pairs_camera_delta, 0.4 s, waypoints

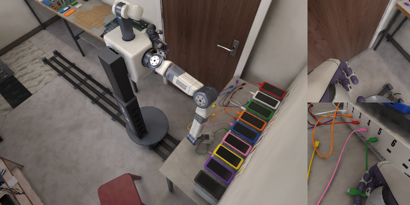R 370 234 1390, 9 19 98, 99 -6 -8, 1, tips 18 34 106, 18 57 108, 6 43 69, -10 40 61, -21 40 55. L 76 -402 1635, 1 96 26, -81 17 -56, 14, tips 17 -26 106, 17 -67 108, 7 -43 74, -10 -40 66, -21 -39 60. Base. Camera 2104, -10 -54 -84

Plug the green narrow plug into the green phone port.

R: position x=-3 y=-15 z=-24 rotation rx=+0.1 ry=+0.2 rz=+0.4 grip=-1 thumb thumb_x=+0 thumb_y=+3 thumb_z=-1 index index_x=+1 index_y=-5 index_z=-2 middle middle_x=+0 middle_y=+0 middle_z=-3 ring ring_x=+0 ring_y=+1 ring_z=-4 little little_x=+0 little_y=+0 little_z=-2 | L: position x=+0 y=-1 z=-1 grip=+1 thumb thumb_x=+0 thumb_y=+1 thumb_z=+1 index index_x=+0 index_y=+0 index_z=+0 middle middle_x=+0 middle_y=+0 middle_z=+0 ring ring_x=+0 ring_y=+0 ring_z=+0 little little_x=+1 little_y=+0 little_z=-1 | base forward=+0 left=+1 turn_left=+0.0
